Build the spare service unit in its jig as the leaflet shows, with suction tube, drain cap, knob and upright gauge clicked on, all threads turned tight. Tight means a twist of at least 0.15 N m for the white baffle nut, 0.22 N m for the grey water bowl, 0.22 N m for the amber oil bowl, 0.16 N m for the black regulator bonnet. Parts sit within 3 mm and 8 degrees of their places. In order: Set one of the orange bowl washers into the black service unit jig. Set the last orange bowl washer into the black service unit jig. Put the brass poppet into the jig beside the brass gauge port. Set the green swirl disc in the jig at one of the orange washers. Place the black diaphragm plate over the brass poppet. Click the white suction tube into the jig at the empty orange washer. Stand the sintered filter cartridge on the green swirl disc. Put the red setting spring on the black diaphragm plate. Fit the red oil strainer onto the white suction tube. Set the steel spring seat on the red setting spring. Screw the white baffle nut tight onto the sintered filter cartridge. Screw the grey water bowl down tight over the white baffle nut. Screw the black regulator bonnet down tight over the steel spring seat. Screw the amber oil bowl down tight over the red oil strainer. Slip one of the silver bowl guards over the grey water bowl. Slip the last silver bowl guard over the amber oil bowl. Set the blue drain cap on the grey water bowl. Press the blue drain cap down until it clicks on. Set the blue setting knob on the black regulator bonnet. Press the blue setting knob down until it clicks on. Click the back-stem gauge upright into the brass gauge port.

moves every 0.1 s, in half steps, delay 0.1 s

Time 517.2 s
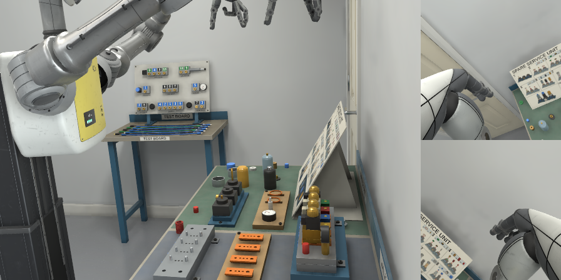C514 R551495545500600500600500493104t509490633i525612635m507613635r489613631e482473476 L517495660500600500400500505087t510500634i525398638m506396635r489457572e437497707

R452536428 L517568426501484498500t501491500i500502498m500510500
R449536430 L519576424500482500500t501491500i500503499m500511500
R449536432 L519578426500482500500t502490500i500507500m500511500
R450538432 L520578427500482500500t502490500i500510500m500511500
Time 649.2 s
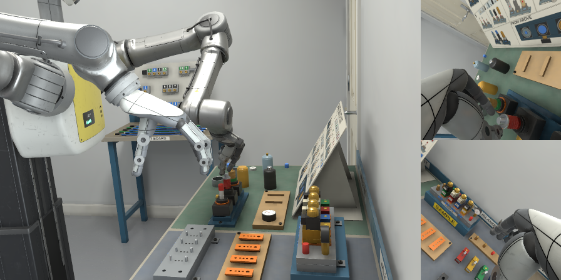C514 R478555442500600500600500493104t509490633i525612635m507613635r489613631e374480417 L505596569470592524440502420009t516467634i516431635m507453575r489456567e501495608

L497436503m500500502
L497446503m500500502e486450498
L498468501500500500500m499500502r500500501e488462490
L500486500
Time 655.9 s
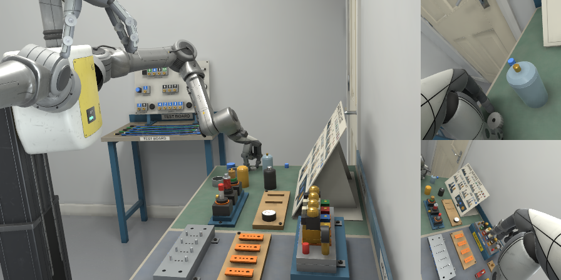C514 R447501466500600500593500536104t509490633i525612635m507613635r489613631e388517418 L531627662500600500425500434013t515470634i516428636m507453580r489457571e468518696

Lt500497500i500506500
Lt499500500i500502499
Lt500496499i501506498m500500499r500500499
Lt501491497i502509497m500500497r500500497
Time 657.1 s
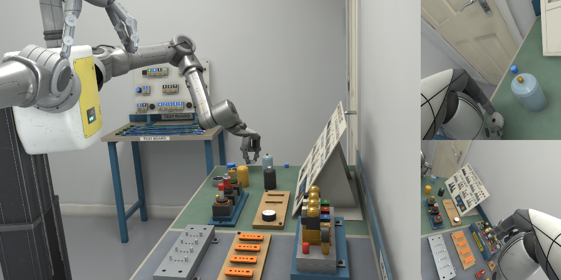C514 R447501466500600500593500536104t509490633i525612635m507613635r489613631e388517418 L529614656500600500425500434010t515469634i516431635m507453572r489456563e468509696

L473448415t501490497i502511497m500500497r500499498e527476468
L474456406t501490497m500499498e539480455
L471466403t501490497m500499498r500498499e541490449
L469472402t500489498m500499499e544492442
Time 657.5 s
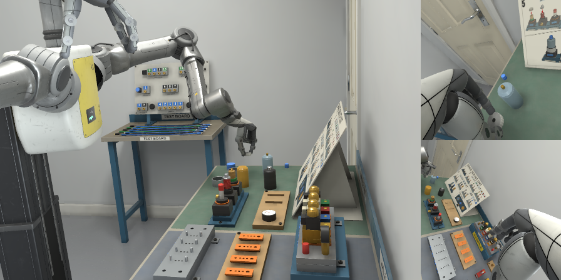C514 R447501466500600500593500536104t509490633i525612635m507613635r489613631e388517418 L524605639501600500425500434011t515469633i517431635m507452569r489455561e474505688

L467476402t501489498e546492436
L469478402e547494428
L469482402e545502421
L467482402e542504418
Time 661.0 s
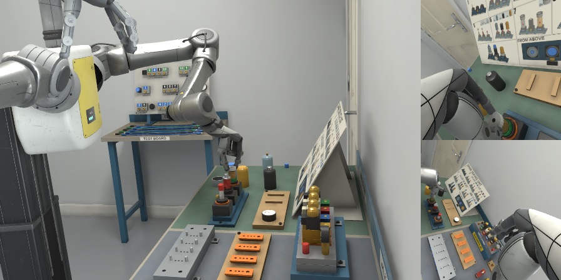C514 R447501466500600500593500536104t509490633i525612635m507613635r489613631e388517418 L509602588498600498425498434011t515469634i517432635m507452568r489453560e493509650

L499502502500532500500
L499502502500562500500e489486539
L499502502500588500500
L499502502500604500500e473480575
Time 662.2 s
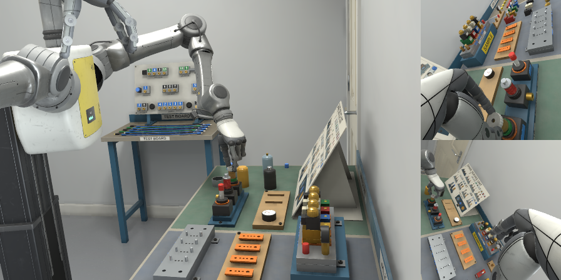C514 R447501466500600500593500536104t509490633i525612635m507613635r489613631e388517418 L509602587500600502473498596011t515469634i516432636m507452568r489453560e482493672

L497500501499614502500
L497500503501612503500e533506425
L497500501499612502500e532534439
L497502503500612500500e531556448
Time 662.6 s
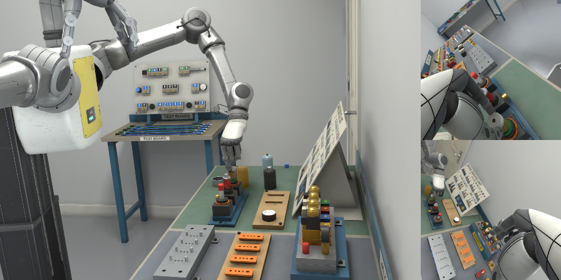C514 R447501466500600500593500536104t509490633i525612635m507613635r489613631e388517418 L509602587502600501552498585011t515470634i517433636m507452568r489453560e488493659

L499502504502612501500e529558441
L499502504504612501500
L499502502504612501500
L497502501502612501500
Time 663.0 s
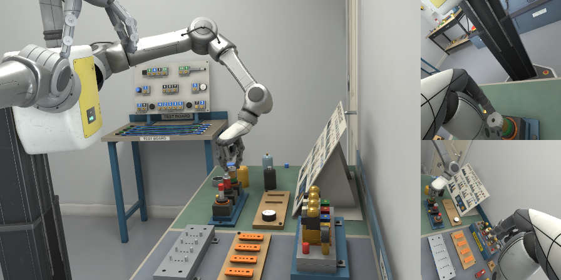C514 R447501466500600500593500536104t509490633i525612635m507613635r489613631e388517418 L509602588502600500598498521011t515469634i516432636m507452568r489453560e493501645

L497502503502612501500
L499502504503612499500
L499502504501612498500e500482416
L497502503503612499500
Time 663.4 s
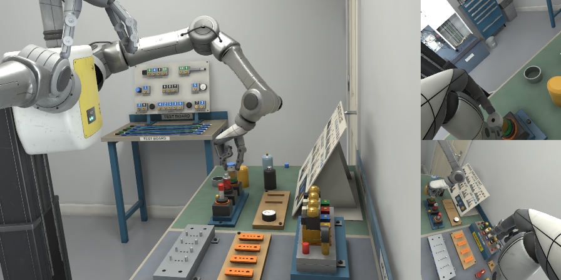C514 R447501466500600500593500536104t509490633i525612635m507613635r489613631e388517418 L509602588502600498582497444011t515469634i516432636m507452568r489453560e494499628

L499500502503612499500
L499500502502612501500
L499502502500612500500e485458456
L499502502501612498500
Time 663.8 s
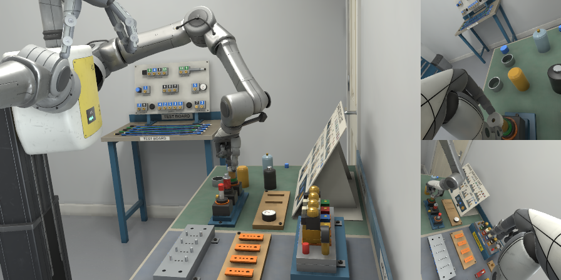C514 R447501466500600500593500536104t509490633i525612635m507613635r489613631e388517418 L509602588500600497516497401011t515469634i516432636m507452568r489453560e492490618

L499500502501612498500
L499500502503612499500
L499502502500612500500
L499502502500612500500e484458498
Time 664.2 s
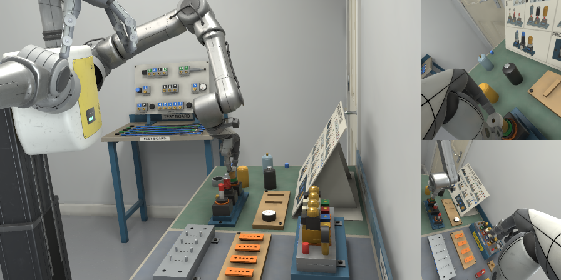C514 R447501466500600500593500536104t509490633i525612635m507613635r489613631e388517418 L509602588498600498438497421011t515469634i516432636m507452568r489453560e489481616

L499500502500610500500
L499500502501608498500
L499502502498598499500
L497500501498580499500
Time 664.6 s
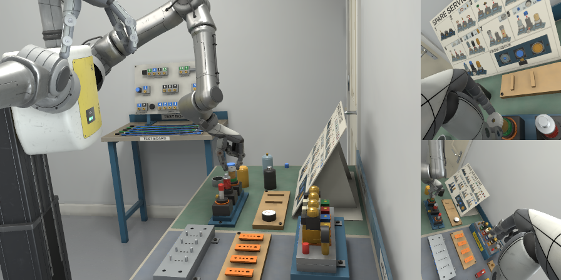C514 R447501466500600500593500536104t509490633i525612635m507613635r489613631e388517418 L509602588497600500401497487011t515469634i516432636m507452568r489453560e486473620

L497500503500546500500e503500537
L499502504500516500500
hold
hold
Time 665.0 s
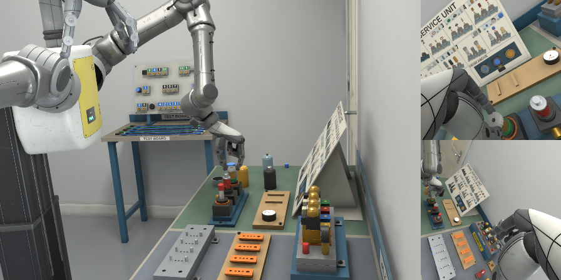C514 R447501466500600500593500536104t509490633i525612635m507613635r489613631e388517418 L509602588497600501400497508011t515469634i516432636m507452568r489453560e486473625

Lt501492498i501507498
Lt500497499i500503499
Lt500501500i500499500
hold
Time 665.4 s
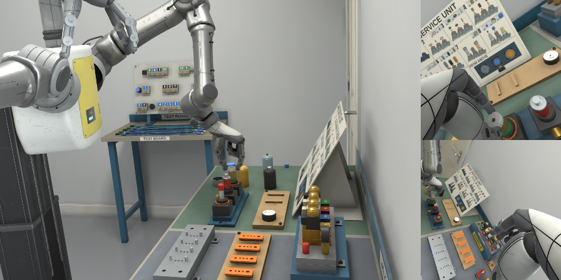C514 R447501466500600500593500536104t509490633i525612635m507613635r489613631e388517418 L509603588497600501400497508013t515470634i516431636m507452568r489453560e486473626

Lt500501500i500499500
L497498501t500501500i500499500
Lt500503500i500497500
Lt499505500i500494500m500501503r500501503
Lt499504500i500495500m500500505r500501506
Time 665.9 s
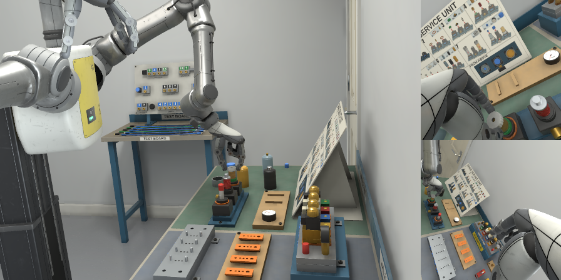C514 R447501466500600500593500536104t509490633i525612635m507613635r489613631e388517418 L509603588497600500400497508016t515472634i516428636m507452568r489453561e486473626

Lt500501500m500500506r500501506
Lm500500507r500501506
L499498502500500496500m500501506r500502504
L497498501498494493500m500501504r500502504
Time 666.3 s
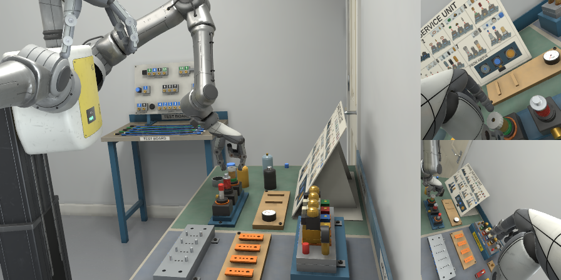C514 R447501466500600500593500536104t509490633i525612635m507613635r489613631e388517418 L509603588498600500400498508020t514475634i516424636m507453576r489455568e486474626

L497500503500456496500m500500502
L499502504500414500500m500500502e506522451
L497500501500394500500
L496498500500388500500
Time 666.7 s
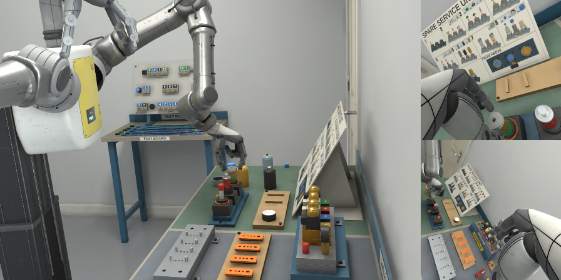C514 R447501466500600500593500536104t509490633i525612635m507613635r489613631e388517418 L509603588500600500405500467020t514474634i516423636m507453580r489457571e488478619

L495500502500388500500
L497502503499388502500
L497500503499390502500e516548493
L497500503499390502500
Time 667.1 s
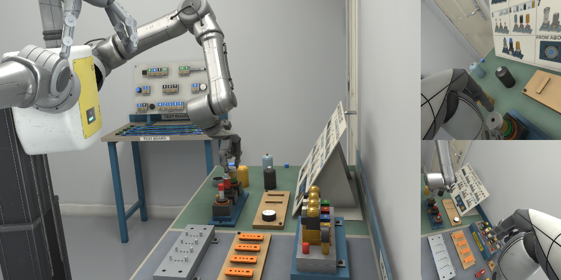C514 R447501466500600500593500536104t509490633i525612635m507613635r489613631e388517418 L509603588501600500459500409020t514474634i516423636m507453580r489457571e491487617

L497500501500390500500
L497500501499388502500
L497500501499388502500
L497500503500390500500
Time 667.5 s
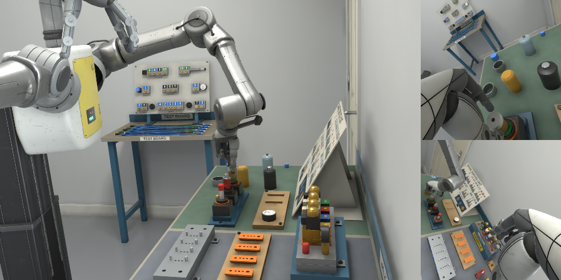C514 R447501466500600500593500536104t509490633i525612635m507613635r489613631e388517418 L509603588500600500547500412020t514474634i516423636m507453580r489457571e494498622

L499500504500390500500e508542550
L499500502498390499500
L499500502498390499500
L499500502498390499500e496522582
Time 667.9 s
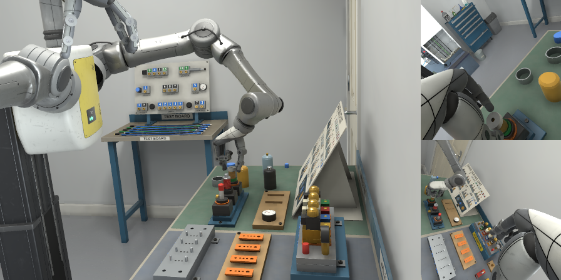C514 R447501466500600500593500536104t509490633i525612635m507613635r489613631e388517418 L509603588500600501596500473020t514474634i516423636m507453580r489457571e495505635

L499500504498388499500
L497500503498388499500e482500596
L499498502496388499500
L499498502496390499500
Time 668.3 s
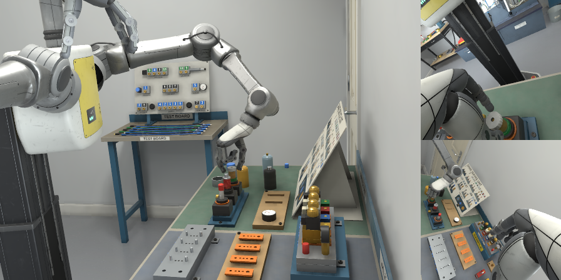C514 R447501466500600500593500536104t509490633i525612635m507613635r489613631e388517418 L509603588500600501591499542020t514474634i516423636m507453580r489457571e492505654

L499498504498388499500
L499498504498388499500
L499498502496388499500
L499498502497390497500
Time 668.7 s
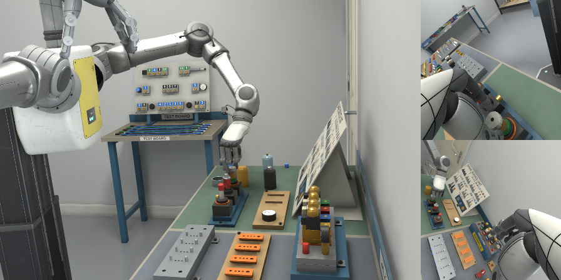C514 R447501466500600500593500536104t509490633i525612635m507613635r489613631e388517418 L509603588499600501531499595020t514474634i516423636m507453580r489457571e485501671

L499498502499390497500
L497498501499388497500
L499498502499388497500
L499496502499388497500e512494475
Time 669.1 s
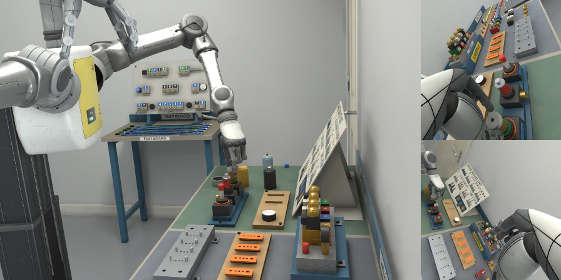C514 R447501466500600500593500536104t509490633i525612635m507613635r489613631e388517418 L509604587499600500453500588020t514474634i516423636m507453580r489457571e483492670

L499498504501390496500e516538491
L496502509503390499500e523558479
L496502509503388499500e533546448
L496498505503392497500e537530416
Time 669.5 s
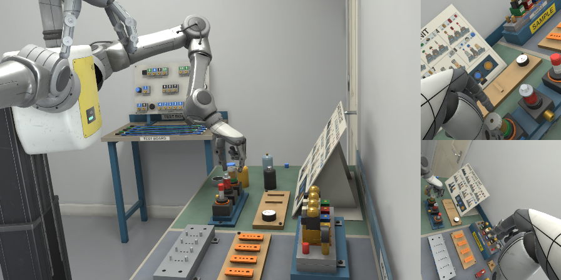C514 R447501466500600500593500536104t509490633i525612635m507613635r489613631e388517418 L509604588498600498404499526020t514475634i516423636m507453580r489457571e488501665

L496498500505404498500
L496498500505420498500
L495498502503452499500e514508454
hold
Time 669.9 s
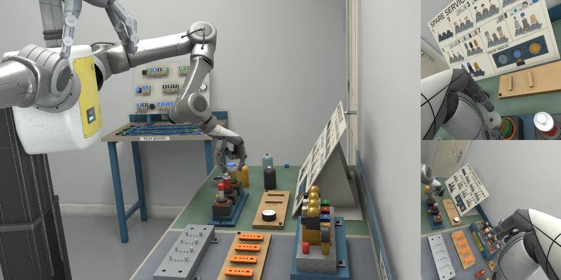C514 R447501465500600500593500536104t509490633i525612635m507613635r489613631e388517418 L509604587499600499407499463020t514475634i516423636m507453580r489457571e492504652

hold
L498498506503500499500
hold
hold
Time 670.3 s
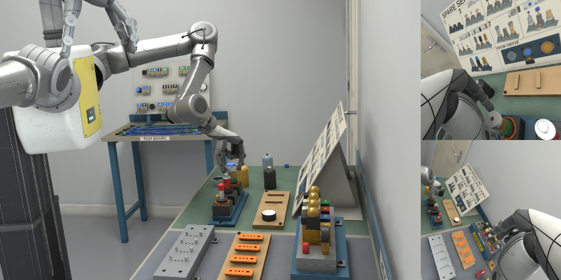C514 R447501466500600500593500536104t509490633i525612635m507613635r489613631e388517418 L509604588500600500408500460020t514475634i516423636m507453580r489457571e493504651

hold
hold
Lt501498500i500505499
Lt501496501i500506500
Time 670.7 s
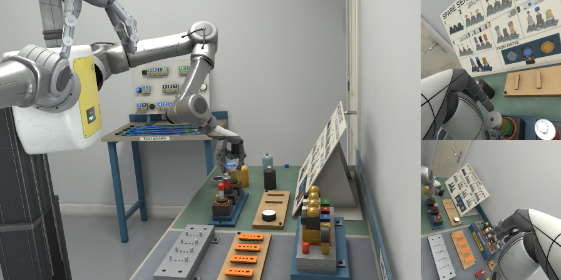C514 R447501466500600500593500536104t509490633i525612635m507613635r489613631e388517418 L509604588500600500408500460019t515474634i516425636m507453580r489457571e493504651

hold
Lt501496500i500505500
Lt500499500i500506500
Lt500498499i500502499
Lt501494498i501506498m500500499r500500499
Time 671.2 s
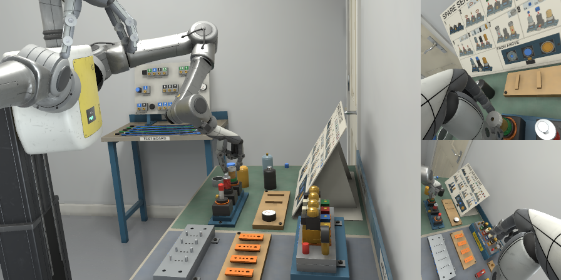C514 R447501466500600500593500536104t509490633i525612635m507613635r489613631e388517418 L509604588500600500408500460013t515471634i516430635m507453580r489457571e493504651

Lt501489497i501509497m500500497r500500497
Lt501487497i502512497m500500496
Lt501488497r500500497
L498498499500516500500t501488497m500500497r500500497
L498498499498548499500t501488498m500500497r500500497
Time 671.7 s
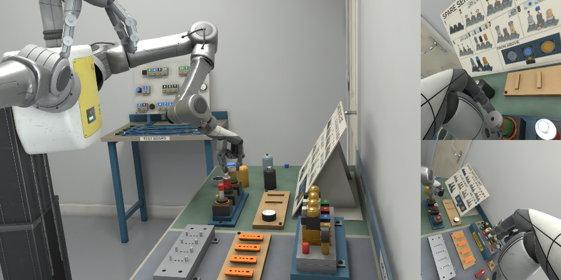C514 R447501466500600500593500536104t509490633i525612635m507613635r489613631e388517418 L509604588500600501407500464012t515470634i517431636m507453576r489457567e492504652

L500498500498576499500t501488498m500500497r500500497e480488563
L497498501498596499500t501488497m500500497r500499497
L497498501499608502500t501488497m500500497r500499497e464480583
L497500501499612502500t501488497m500500497r500499497e463476574
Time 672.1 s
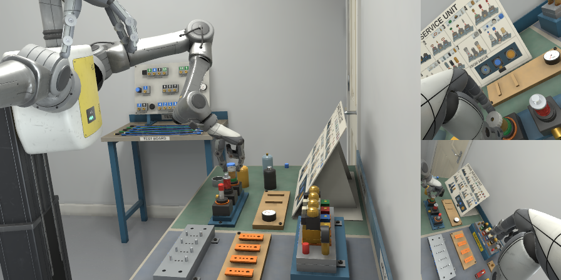C514 R447501466500600500593500536104t509490633i525612635m507613635r489613631e388517418 L509604588500600501404500529012t515470634i517431636m507453572r489456563e487500666

L498498499497612501500t501488497m500500497r500499498
L497498501497610501500t501488497m500499497
L497498501497610501500t501488497r500498499
L497498501497610501500t501488497m500499499
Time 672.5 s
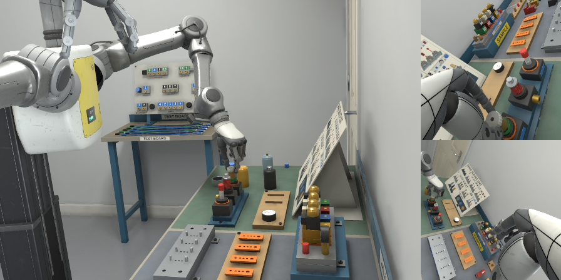C514 R447501466500600500593500536104t509490633i525612635m507613635r489613631e388517418 L509604588501600501455499589012t515470634i517431636m507452568r489455561e482496674

L496498500497610501500t501488497e516502470
L496500500499610504500t501488497
L497500501501610503500t501488497
L497498501501610503500t501488497
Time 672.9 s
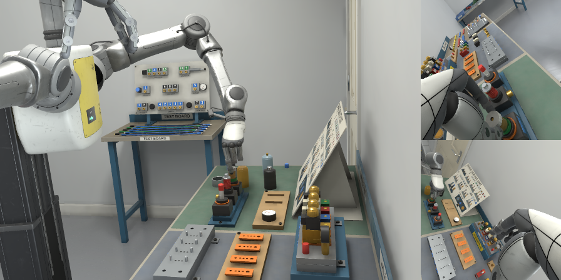C514 R447501466500600500593500536104t509490633i525612635m507613635r489613631e388517418 L509604588501600500535500594012t515470634i517431636m507452568r489453560e487497665

L496498500501610503500t500489497e535532421
L497498503501610503500t500489497
L497500503501610503500t500488497
L497500503502610501500t500489497
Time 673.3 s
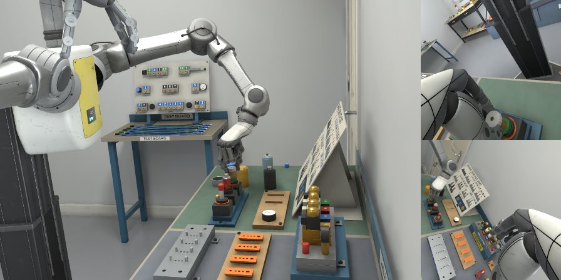C514 R447501466500600500593500536104t509490633i525612635m507613635r489613631e388517418 L509604588500600499592500539012t515469634i517430636m507452568r489453560e493502649

L497498503502610501500t500489497
L497498503503610499500t500489497
L497498503503610499500t500489497
L497498503503610499500t500489497
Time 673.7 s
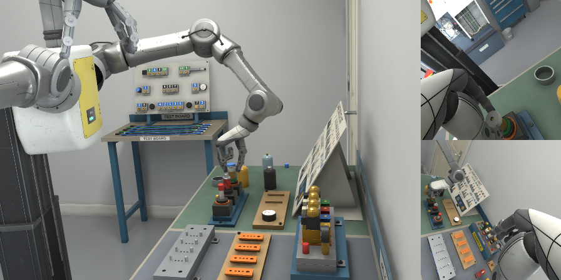C514 R447501466500600500593500536104t509490633i525612635m507613635r489613631e388517418 L509604588500600499592500460012t515470634i517431636m507452568r489453560e495502630

L499498504503608499500t500489497
L499498504502610501500t500489497e489464434
L499500502500610500500t500488497
L499498502501610498500t500488497
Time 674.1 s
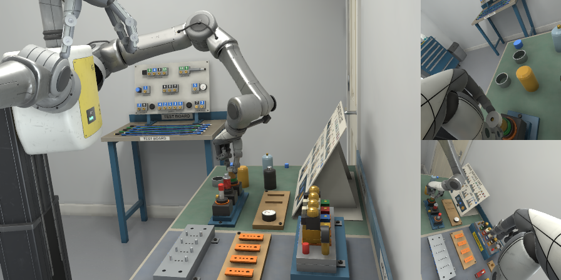C514 R447501466500600500593500536104t509490633i525612635m507613635r489613631e388517418 L509604588499600500534500406013t515470634i517431636m507452568r489453560e493494618

L499498502501608498500t500488497
L499498502501608498500t500488497e482452469
L499498502500610500500t500488497
L499498502500610500500t500488497
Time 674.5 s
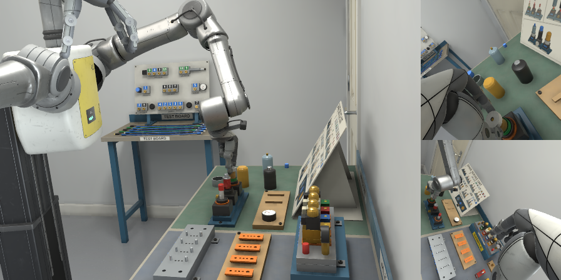C514 R447501466500600500593500536104t509490633i525612635m507613635r489613631e388517418 L509604588500600500455500411013t515470634i517431636m507452568r489453560e489484613

L499498502501608498500t500488497e482458495
L500498500499608497500t500488497
L500498500498610499500t500488497
L497498501500610500500t500488497e501484565
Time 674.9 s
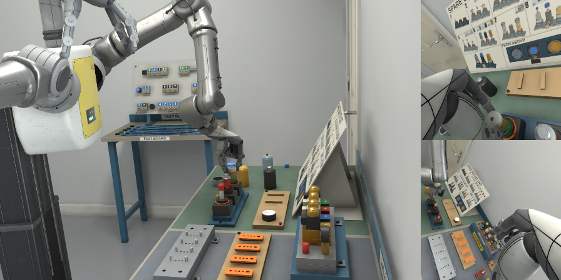C514 R447501466500600500593500536104t509490633i525612635m507613635r489613631e388517418 L509604588499600500404499472013t515470634i517431636m507452568r489453560e486475615

L497498501500602500500t500488497e512510620
L497498501498588499500t500489497e512530646
L499498502496562499500t500490497e505530615
L499498502497530497500t500490498
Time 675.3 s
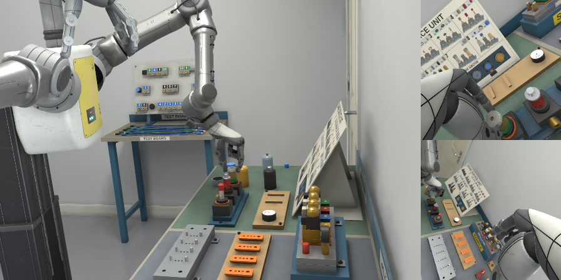C514 R447501467500600500593500536104t509490633i525612635m507613635r489613631e388517418 L509604588500600500407500537012t515469634i517430636m507452568r489453560e488478639

L498498499t500490498i501513496
Lt500489498
Lt500489497
Lt500494499i501506499
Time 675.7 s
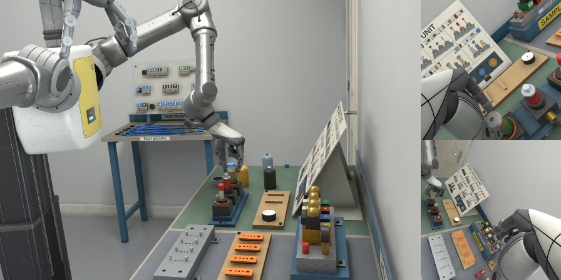C514 R447501466500600500593500536104t509490633i525612635m507613635r489613631e388517418 L509604588501600500408500538013t515470634i516431635m507452568r489453560e488479642

Lt500499500i500499500
Lt500501500
Li500499500
Lt500501500
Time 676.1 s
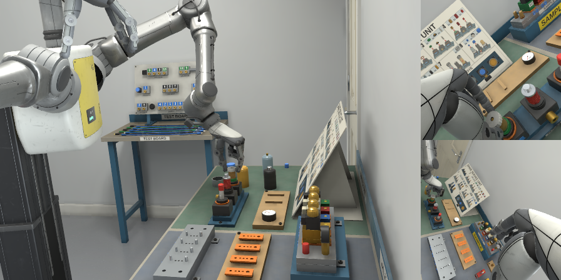C514 R447501466500600500593500536104t509490633i525612635m507613635r489613631e388517418 L509604588500600500407500538015t515471634i516429636m507452568r489453560e488479642

Lt500501500i500499500
Lt499504500i500496500
hold
Lt500502500i500497500m500501503r500501503
Lm500501506r500502506
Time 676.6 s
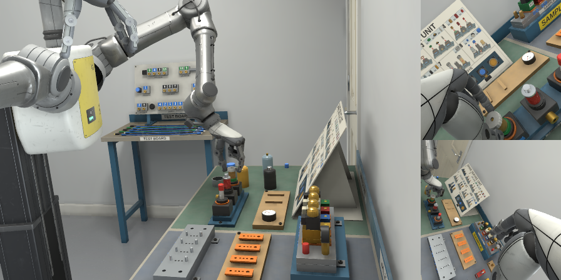C514 R447501466500600500593500536104t509490633i525612635m507613635r489613631e388517418 L509604588500600500407500538021t514475634i516425636m507452569r489454561e488479642

Lt500499500m499500506r500503507
Lm499500507r500502506
L497498501500476500500m500500502r500501505
L499498502499434502500m500500502
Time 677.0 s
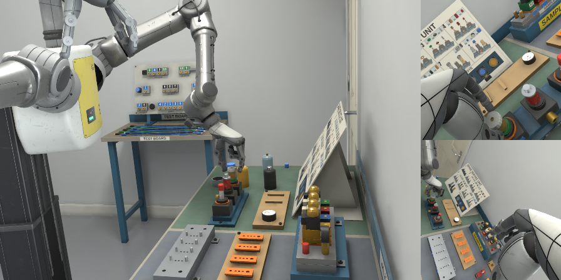C514 R447501466500600500593500536104t509490633i525612635m507613635r489613631e388517418 L509604588500600500405500532020t514474634i516424636m507453576r489457569e488480641

L499500502499404502500m500500502
L497500501500394500500m500501504e517534440
L497500503503392499500m500500502
L497498503502392501500m500500502
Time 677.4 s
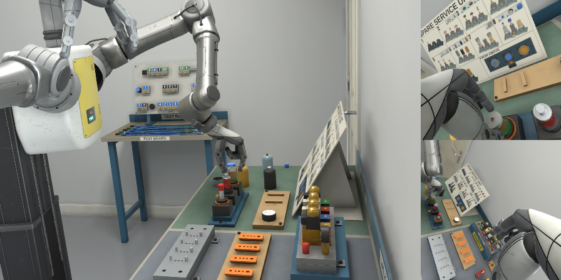C514 R447501466500600500593500536104t509490633i525612635m507613635r489613631e388517418 L509604588500600499405500469019t514474634i516424636m507454579r489457571e491486631

L497498501500392500500
L497500503500392500500
L497500503502390501500
L497498501502392501500e510552485
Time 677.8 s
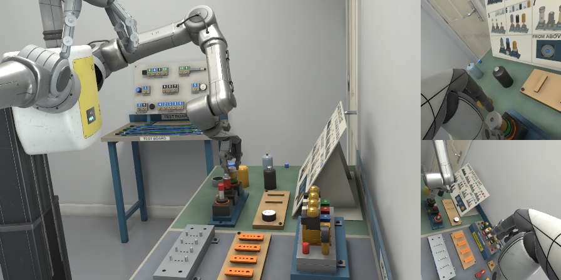C514 R447501466500600500593500536104t509490633i525612635m507613635r489613631e388517418 L509604588500600500465500406019t514474634i516424636m507454580r489457571e494496626

L497498501500394500500
L497500501498392499500
L497500503498392499500
L499500504499394502500
